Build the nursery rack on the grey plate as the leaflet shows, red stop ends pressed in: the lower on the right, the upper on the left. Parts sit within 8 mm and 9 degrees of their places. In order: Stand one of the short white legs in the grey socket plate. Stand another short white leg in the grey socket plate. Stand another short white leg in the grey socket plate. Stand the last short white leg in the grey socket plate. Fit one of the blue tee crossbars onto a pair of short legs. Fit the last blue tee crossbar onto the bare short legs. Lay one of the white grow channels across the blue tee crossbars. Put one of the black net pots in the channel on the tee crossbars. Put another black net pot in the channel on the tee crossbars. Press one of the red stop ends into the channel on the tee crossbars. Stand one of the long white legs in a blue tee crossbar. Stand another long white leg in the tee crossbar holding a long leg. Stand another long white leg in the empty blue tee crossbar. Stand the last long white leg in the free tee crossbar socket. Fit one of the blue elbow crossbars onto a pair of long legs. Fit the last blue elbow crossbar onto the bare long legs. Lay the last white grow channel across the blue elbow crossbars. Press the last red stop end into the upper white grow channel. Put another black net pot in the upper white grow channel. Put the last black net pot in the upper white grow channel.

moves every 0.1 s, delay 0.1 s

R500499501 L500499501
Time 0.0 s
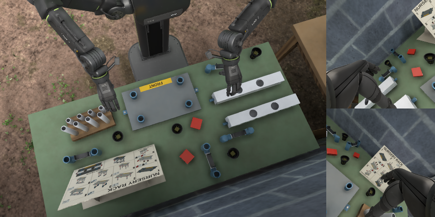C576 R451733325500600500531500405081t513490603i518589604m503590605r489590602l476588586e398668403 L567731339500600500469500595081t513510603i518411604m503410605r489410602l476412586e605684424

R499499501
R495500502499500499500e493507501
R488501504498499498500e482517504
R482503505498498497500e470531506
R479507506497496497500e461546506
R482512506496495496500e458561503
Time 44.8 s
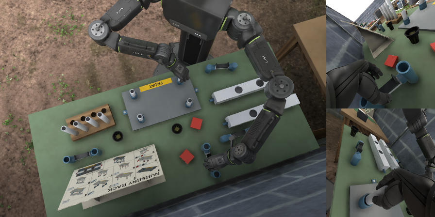C576 R526779368503600501589498454016t513523604i517550605m503554605r489546602l476548592e433734402 L560784263500600500595500531048t513491605i518430606m503430605r490430602l477429592e617723332

R500517501
R500520501
R500520501
R499514501t499515496i500495498
Rt498517495i500494498m501492497
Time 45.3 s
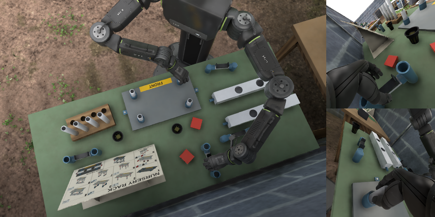C576 R526785368503600501589498454016t513523604i517550605m503553605r489546602l476548592e433738402 L560784264500600500595500531048t513491605i518430606m503430605r490430602l477429592e617723331

R500503500t498519494i499493498m501491497
hold
hold
hold
R499501500t499510498i500497499m501496499 L499506501
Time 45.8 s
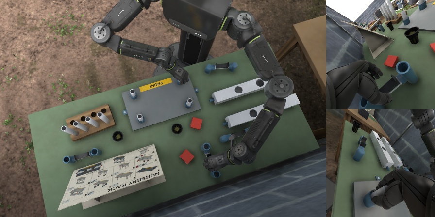C576 R526787368503600501589498454016t513523604i517549605m503553605r489546602l476548592e434739403 L560784264500600500595500531048t513491605i518430606m503430605r490430602l477429592e617723331

R499500500t500501500i501500500m500499500 L498511501
Rt500499500i500501500m500501500r500501500l500501500 L498515501
R499499500t500499500i500502500m500502500r500502500l500502500 L498516501500500499500
Rt499498500i499502500m500502500r500503500l500503500 L499516501
R500498501t499498500i500503500m500503500r500504500l500504500 L500514501
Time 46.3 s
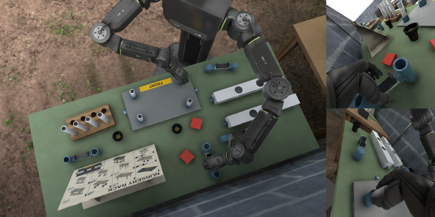C576 R526787368503600501589498454020t514520605i518552605m503555605r489547602l476549592e433739403 L559789263500600500595500531048t513491605i518430606m503430605r490430602l477429592e616725331

Rt499492500i500512500m500508500r500510500l500509500 L500510501
Rt499488500i500518500m500513500r500520500l499517500
Rt500490500i500515500m500512500l500514500
Rt500495500i500508500r500512500l500513500
Ri500502500r500505500l501507499
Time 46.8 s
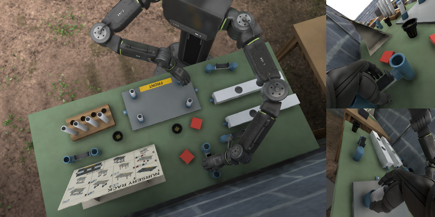C576 R526787368503600501589498454047t513509605i518569605m503568606r489567602l476566592e434739403 L559792263500600500595500531048t513491605i518430606m503430605r490430602l477429592e615727331

hold
R499496501 Lt500495500i500505500m500506500r500506500l500506500
R499490501 L500500502t500489500i500511500m500511500r500511500l500512500
R499480502 Lt500488500i500512500m500512500r500512500l500512500
R500469502 Lt500489500i500513500m500512500r500512500l500512500
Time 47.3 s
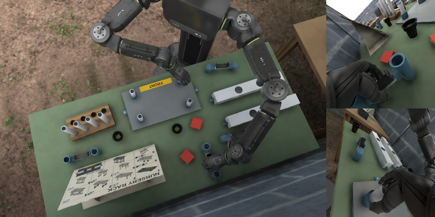C576 R526785368503600501589498454048t513509605i518570606m503570605r489570602l477572591e433738403 L559793263500600500595500531035t513484605i518437606m503438605r490437602l477437592e615727331

R500458502 Lt500489500i500512500m500512500r500512500l500510500
R499450502e498465495 Lt500491500i500506500m500506500r500505500l500505500
R499447502e498465496 L499494502t500499499i500502499m500501499r500504500l500506500
R500449501e500466496 L498486502t501490496i500505498m500501498r500502499
R500456501 L494477508t501482493i500510496m500504497r500503499l500503500
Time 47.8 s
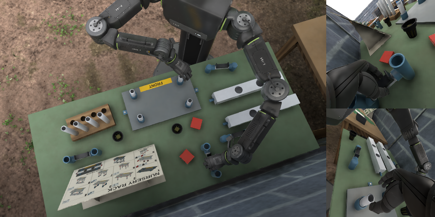C576 R526767368503600501589498454048t513509605i518570606m503570605r489570602l477572591e432727401 L559792264501600500595499531019t513478605i518447606m503447606r489448603l477449592e615727331

R500465501 L487470517t501477492i499512496m500506498r500503499
R500476502 L478466528500501500500m500505498l500502500e513479505
L470465538500502500500i499513495m500506498e511476506
L464466544l501502499
R500499501 L460469547500502500500
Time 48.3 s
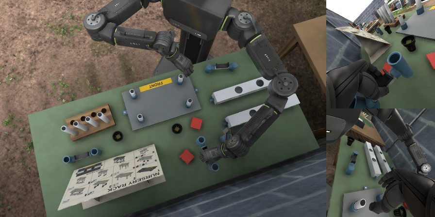C576 R526755368503600501589498454048t513509605i518570606m503570605r489570602l477572591e433719400 L552780273501600500596499530016t514476604i517447605m503448605r489449602l476451592e620720333

L457473547t500478492i500513496m501505498
L454477546501502501500
L451482545l500499500e483484493
L448487544500502501500e477483491
L446491543500502500500e470483489
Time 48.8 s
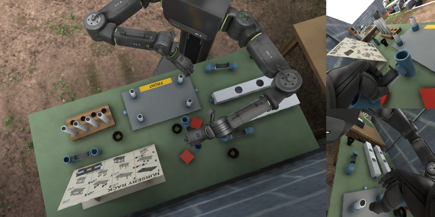C576 R526755368503600501589498454048t513509605i518570606m503570605r489570602l477572591e433719400 L533770291500600500596500528016t514476604i518447606m504448605r489449602l477451591e620712333

L445494542500502500500e465486488
L444496541e460486488
L444497540500502500500e454489488
L443497539e451488490
L443496538500502501500e449491492
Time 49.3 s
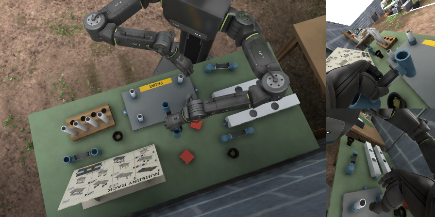C576 R526755368503600501589498454048t513509605i518570606m503570605r489570602l477572591e433719400 L510768308501600500597499525016t513476604i518447606m504448605r489449602l477451591e605706328

L443494537e447490495
L442492536500502501500e445492498
L442490535t499479492r501503499e442491502
L442488533e443493505
L445488530500501501500e447496507
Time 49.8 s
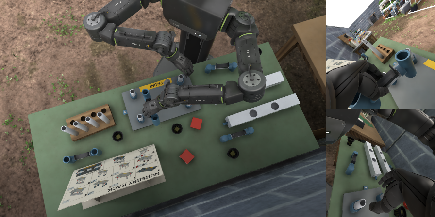C576 R526755368503600501589498454048t513509605i518570606m503570605r489570602l477572591e433719400 L486766323501600500597499523016t513476604i518447606m504448605r489449602l477450591e583701327

L451489527500502501500e452497509
L462495521
L474502514
L486507508
hold
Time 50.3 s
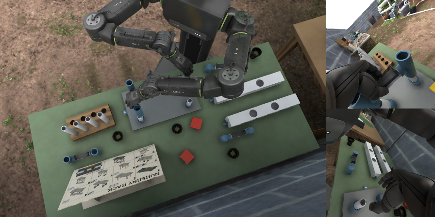C576 R526755368503600501589498454048t513509605i518570606m503570605r489570602l477572591e433719400 L468764332500600500598500521016t513476604i518447606m504448605r490449602l477450591e564700330

hold
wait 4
R501500500
L502500500
hold
hold
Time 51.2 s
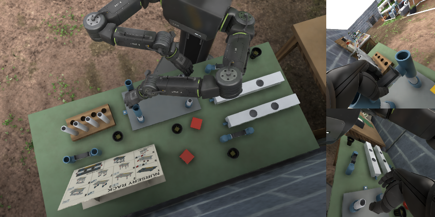C576 R526755368503600501589498454048t513509605i518570606m503570605r489570602l477572591e433719400 L467765332500600500598500521016t513476604i518447606m504448605r490449602l477450591e562701330

L501499501
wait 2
L502500499502500501500
L503500496504500502500
L504501494507500503500
L504502492508500504500
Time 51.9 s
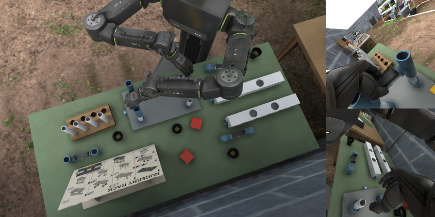C576 R526755368503600501589498454048t513509605i518570606m503570605r489570602l477572591e433719400 L468766331499600503598501521016t513476604i518447606m504448605r490449602l477450591e563702330

L504502493508501505500
L504502494507500504500
L503505496
L502508499502500501500
L501510500
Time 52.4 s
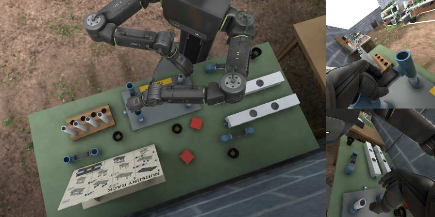C576 R526755368503600501589498454048t513509605i518570606m503570605r489570602l477572591e433719400 L469767329494599512598503521016t513476604i518447606m504448605r490449602l477450591e567707327

L500510501
L500507501
Lm500504499
hold
hold
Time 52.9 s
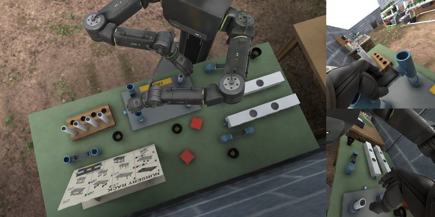C576 R526755368503600501589498454048t513509605i518570606m503570605r489570602l477572591e433719400 L469771329494599513598504521016t513476604i518447606m504448605r490449602l477450591e567710327

L501504501
L501509501
L501514501
L501514501e497506500
L501510501
hold
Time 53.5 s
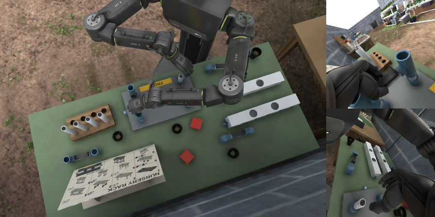C576 R526755368503600501589498454048t513509605i518570606m503570605r489570602l477572591e433719400 L469775329494599513598503521016t513476604i518447606m504447605r490449602l477450591e567712327

hold
hold
Lt500489497i500507498m500503499r500502499
Lt500501500i500501500m500501500r500501500
L501498501i500499500m500499500r500499500l500499500
L501496501t500501500i500498500m500498500r500498500l500498500
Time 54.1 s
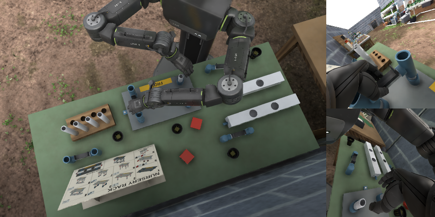C576 R526755368503600501589498454048t513509605i518570606m503570605r489570602l477572591e433719400 L469776329494599512598504521018t513477604i518447606m504447605r490449602l477450591e566712327

L501490501t500501500i500497500m500497500r500497500l500497500
L501481501t500502500i500497500m500497500r500497500l500496500
L505470499499498501500t500508500i500491500m500492500r500489500l500489501
L510463496499495502500t500512500i500487499m500487500r500486500l500486501
L522462490498493502500m500488500r500486500l499484500e525475500
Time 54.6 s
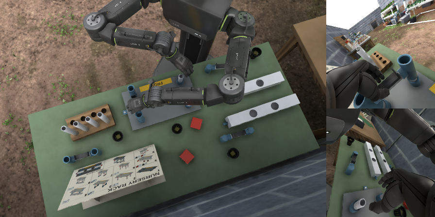C576 R526755368503600501589498454048t513509605i518570606m503570605r489570602l477572591e433719400 L469771328493599512598504521026t513481604i518441606m503443605r490444603l477445592e568709327

L533467484497492502500m500492500l500489499
L544477477497491502500
L551487471497490502500
L555497467497489502500e553499501
L556503466496489503500e553504503
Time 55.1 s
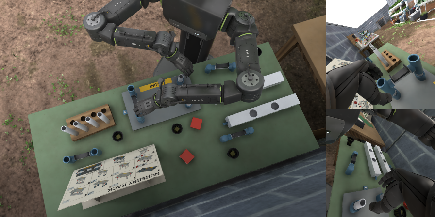C576 R526755368503600501589498454048t513509605i518570606m503570605r489570602l477572591e433719400 L483759321489599507594508532048t513491604i518431605m503431605r490430603l477428591e583701326

L556508466496489502500e550507505
L556511466496490502500e549510507
L555513466496490502500e547512509
L555514466495489502500e545514511
L555516467495489502500e543515513
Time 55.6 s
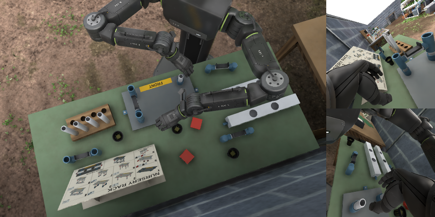C576 R526755368503600501589498454048t513509605i518570606m503570605r489570602l477572591e433719400 L506762305484599500588514546048t513491604i518431605m503431605r490430603l477428591e605704329

L556517469495489502500
L556519471495489502500
L556522474495489502500
L553525479495490501500
L549526484495490501500
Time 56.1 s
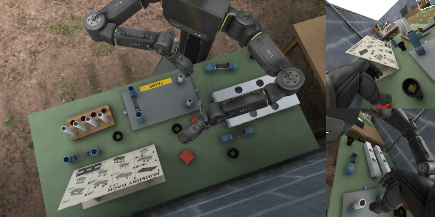C576 R526755368503600501589498454048t513509605i518570606m503570605r489570602l477572591e433719400 L529769291481598490579521558048t513491604i518431605m503431605r490430603l477428591e623712335

L538525490496492501500
L526521495497494501500
L513514498
hold
hold
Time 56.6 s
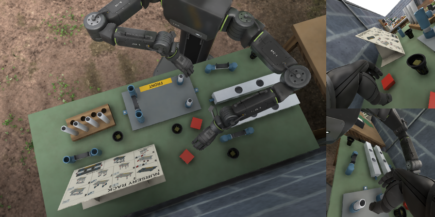C576 R526755368503600501589498454048t513509605i518570606m503570605r489570602l477572591e433719400 L544779286481597483572525565048t513491604i518431605m503431605r490430603l477428591e633719341

hold
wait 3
L498499502
hold
hold
hold
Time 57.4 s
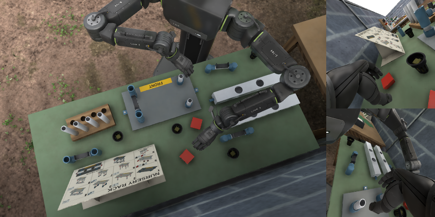C576 R526755368503600501589498454048t513509605i518570606m503570605r489570602l477572591e433719400 L544780286481597483571526565048t513491604i518431605m503431605r490430603l477428591e633719341

R500499502 L500498501
R500497502e500497500 L500496501e498494499
R500492502e500493500 L500491501e498490498
R500486501e500487500 L499486501e497485498
R500480501e500481500 L499480501e498479498
R500475501e500476500 L500474501e499475499
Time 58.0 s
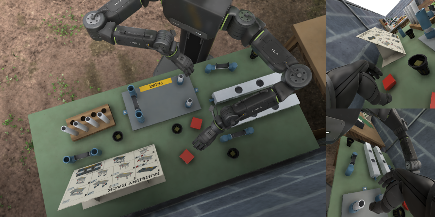C576 R526752368503600501589498454048t513509605i518570606m503570605r489570602l477572591e433717400 L544777286481597483571526565048t513491604i518431605m503431605r490430603l477428591e632716341

R500469501e500471500 L500468501e500470500
R500466502e500469500 L500465502e500470500
R500466502e500469500 L499465502e500470500
R499468502e500471500 L499468502e499471499
R499471501e500472500 L500471501e499471499
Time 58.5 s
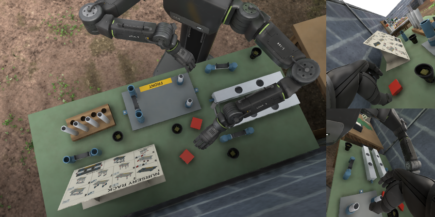C576 R526739368503600501589498454048t513509605i518570606m503570605r489570602l477572591e433705400 L544764286481597483571526565048t513491604i518431605m503431605r490430603l477428591e633705341

R499470501e500471500 L500470501e499471499
R500470501e500471500 L500470501e499470499
R500470502e500471500 L500469501e499470499
R500471502e500471500 L500470502e499470499
R499471502e500472500 L500471502e498471499
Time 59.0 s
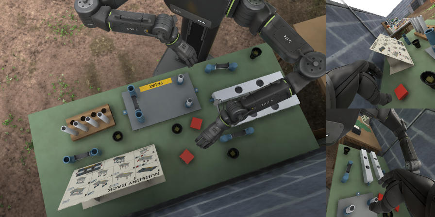C576 R526727368503600501589498454048t513509605i518570606m503570605r489570602l477572591e433693400 L544751286481597483571526565048t513491604i518431605m503431605r490430603l477428591e633692341

R499471501e500472500 L499471502e499472499
R499471501e500472500 L499471501e498472499
R500472502e500473500 L499472501e499473499
R500474502e500474500 L500473501e499473499
R500473502e500474500 L500473501e499473499
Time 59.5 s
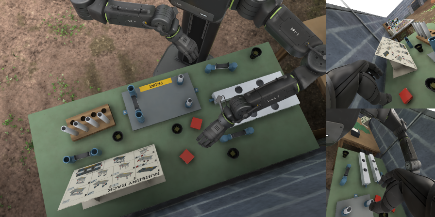C576 R526715368503600501589498454048t513509605i518570606m503570605r489570602l477572591e433681400 L544740286481597483571526565048t513491604i518431605m503431605r490430603l477428591e633680341

R500472502e500473500 L500472501e499472499
R499471502e500473500 L500471502e499472499
R499472502e500473500 L499471502e498471499
R499475501e500475500 L499473502e499473499
R500479501e500477500 L499478502e498475498
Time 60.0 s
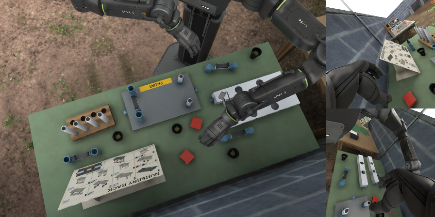C576 R526703368503600501589498454048t513509605i518570606m503570605r489570602l477572591e433669400 L544728286481597483571526565048t513491604i518431605m503431605r490430603l477428591e633669341

R500485501e500483500 L500484501e498482498
R500491502 Le497489498
hold
L499498502
hold
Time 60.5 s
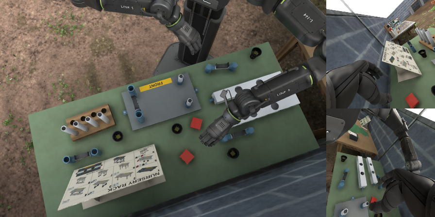C576 R526699368503600501589498454048t513509605i518570606m503570605r489570602l477572591e433663400 L544723286481597483571525565048t513491604i518431605m503431605r490430603l477428591e632662341

hold
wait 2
B502497505
B506492515
B512485527
B517479538
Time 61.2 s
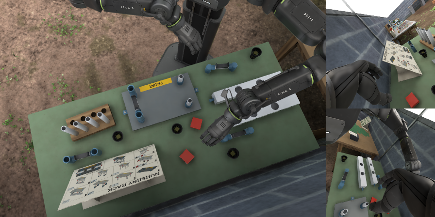C576 R526699368503600501590498456048t513509605i518570606m503570605r489570602l477572591e432663397 L546723286481597483570526566048t513491604i518431605m503431605r490430603l477428591e632662342

B522474548
B527469557
B530465565
B533462571
B535460575
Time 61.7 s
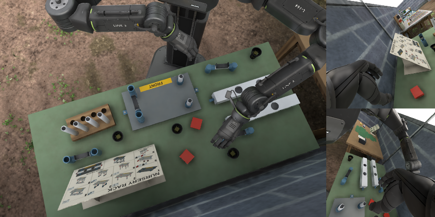C576 R521699360503600501596498473048t513509605i518570606m503570605r489570602l477572591e424663372 L556723283485597480557525578048t513491604i518431605m503431605r490430603l477428591e631662355

B537459578
B537458580
B537458579
B536460576
B534462571
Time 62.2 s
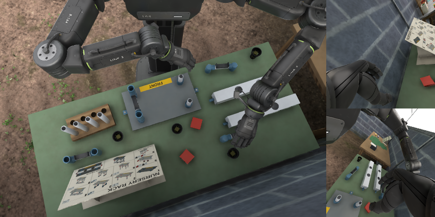C576 R518699347502600502600498502048t513509605i518570606m503570605r489570602l477572591e421663331 L572723283491597476532525591048t513491604i518431605m503431605r490430603l477428591e624662374

B531465566
B527469559
B522474550
B517479539
B513484528
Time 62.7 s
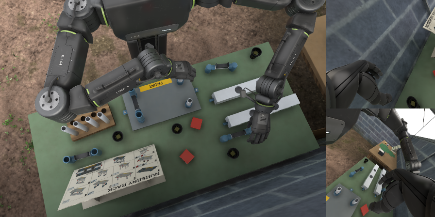C576 R517699336502600503597498525048t513509605i518570606m503570605r489570602l477572591e427663298 L585723287497597475510525596048t513491604i518431605m503431605r490430603l477428591e615662387

B508491517
hold
hold
hold
hold
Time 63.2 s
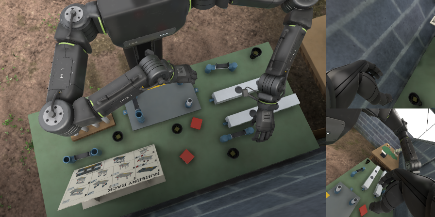C576 R518699333502600503595498531048t513509605i518570606m503570605r489570602l477572591e430663290 L589723288499597475504525597048t513491604i518431605m503431605r490430603l477428591e613662390

hold
hold
hold
hold
hold
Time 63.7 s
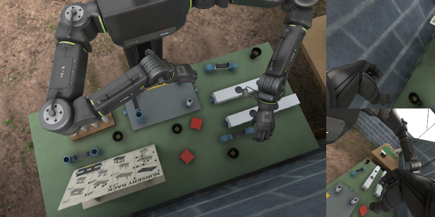C576 R518699333501600503595498531048t513509605i518570606m503570605r489570602l477572591e430663290 L589723288499597475504525597048t513491604i518431605m503431605r490430603l477428591e613662390

R492501497500503500500
R485505492500506501500
R474515484501511502500
R466526480501514502500
R460535475501518503500
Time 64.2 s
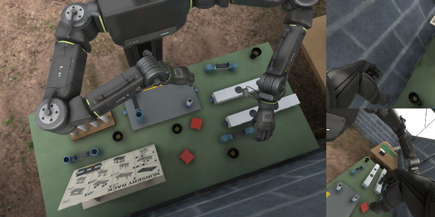C576 R515700331501600503597499525048t513509605i518570606m503570605r489570602l477572591e425664290 L589723288498597474504526597048t513491604i518431605m503431605r490430603l477428591e613662390

R456540473501520503500
R454543472501521503500
R453543471501521503500
R452542470501521504500
R452542470501520504500
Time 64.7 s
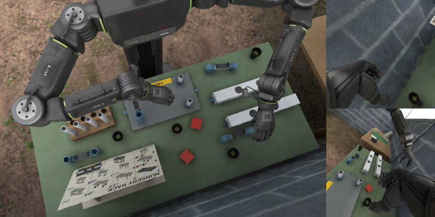C576 R497717320498600505600502497048t513509605i518570606m503570605r489570602l477572591e402673298 L589723288498597475504526597048t513491604i518431605m503431605r490430603l477428591e613662390

R452541469501521504500
R452540468501521504500e460503532
R451538467501521504500
R451537467501520503500
R451537467501520503500
